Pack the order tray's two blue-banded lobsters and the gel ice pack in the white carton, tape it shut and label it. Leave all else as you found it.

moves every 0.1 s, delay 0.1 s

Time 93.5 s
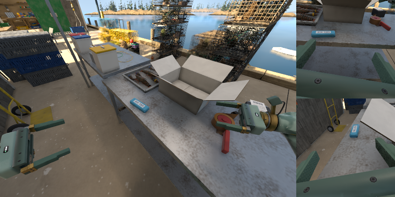C542 R573582323412521543543495590110e615597231 L431579294577524560558513420110e383584191 E494542

hold
E492499
E470497
E438493
E405489
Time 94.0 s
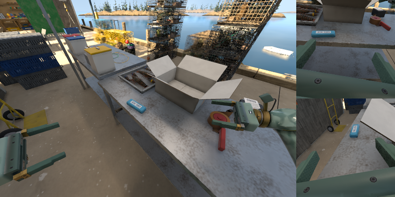C541 R567582327409521537537495593110e615597239 L427579289572524565563513424110e386584183 E490542

E377486
E360485
E354484
E359484
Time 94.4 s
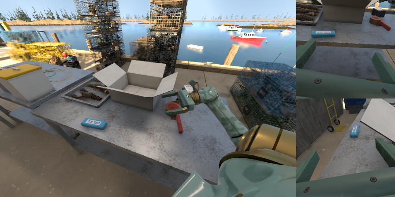C538 R509583347403521486485495599110e595599295 L408581243530524592593513466110e426585131 E459538

E376486
E402489
E437493
hold
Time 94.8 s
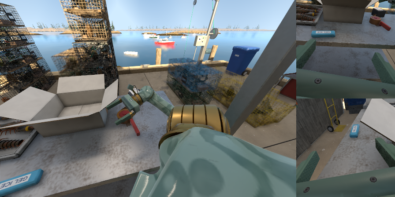C535 R450584336423521440438495578110e551600334 L414582195480524595598513517110e485586107 E430535

hold
hold
hold
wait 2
R487484490498494494495 L478492501495495516500
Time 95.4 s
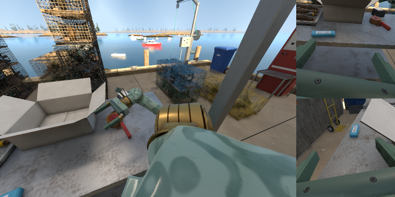C534 R443585332428521434432495573110e543600337 L417582189473524593596513524110e494586106 E425534

R473468481496489489489 L455483502490490533496
R466464479499490486500 L447479503488488539500e472519514
R467464479502493484494 L449476502488487540500e473523519
R470465480506498485500 L457472502488488539500e475523521
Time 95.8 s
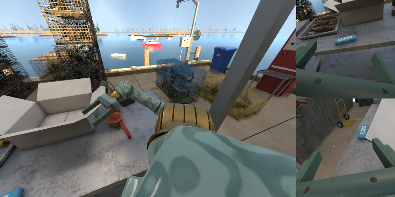C534 R433574325439528426424507565099e530591349 L402576190454521586580551530106e486591109 E425534

R470467483510503486495 L464470503489489537496e476523524
R467467484512509487500 L469466504489489538500e477523528
R465465485513515489494e448465507 L473460505489489539500e476521530
R464463486514521492500e446467500 L479455507488490540500e475516528
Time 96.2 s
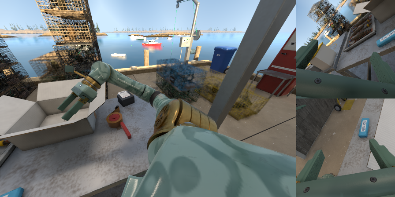C534 R420560318446551433429515569088e509573360 L385563191433502575533590527102e475601119 E425534

R463463486513526495495 L486454509488491541497e474510524
R462461486511532499500 L492453511488491541500e476504517
R463461487509534503500 L498455512488492540500e477496508
R476471491506524504500 L505456515488492540500e478487496
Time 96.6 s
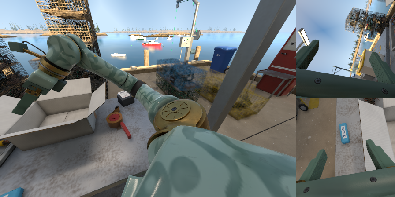C534 R403544312432566468462506592077e486557358 L378543195431472567471595510099e463605129 E425534

R491486496 L511457517487493541497e476470478
L517460521487493542500
L520465521488493540500e474432456
L523469520487493540500e476440472
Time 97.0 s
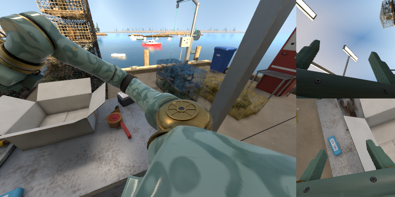C534 R397537310425564486482500598077e477550354 L382525203449448568422561488096e453592120 E425534

L526474522486494541496e478455488
L527481524486495540500e480466497
L527487524485496540500e481472501
L528493524485496540500e483475503
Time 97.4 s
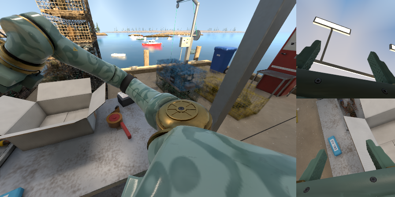C534 R397537310425564486482500598077e477550354 L392515212477439576404502472092e442572114 E425534

L528498525485496540497
L525504525484496540500
L522509524483496540500
L517513521483497539500
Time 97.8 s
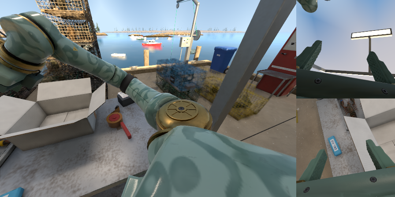C534 R397537310425564486482500598077e477550354 L404514223506453588424441474089e436561115 E425534

L512516518482497539497
L506519515481496539500
L501522512480496538500
L495525508480497537500
